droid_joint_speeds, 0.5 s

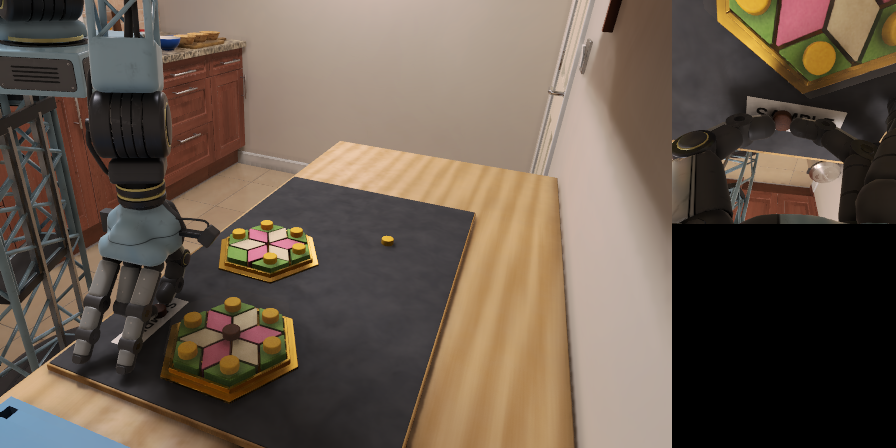R joints 45 48 -11 118 28 16 25, 381 -452 24, -1 0 -100, -26 -97 0, 15, tips 0 -22 158, 30 118 162, 0 17 160, -30 120 161. Torso joints 672. Camera 610 -1038 478, 4 89 -46, 100 -2 5

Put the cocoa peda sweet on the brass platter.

[-0.11, -0.14, -0.08, 0.06, 0.00, 0.08, 0.09, 1.00, 0.000, 0.000, 0.000, 0.000, -0.012, 0.008, 0.000, 0.000, 0.000, 0.000, -0.016, 0.010, 0.000]
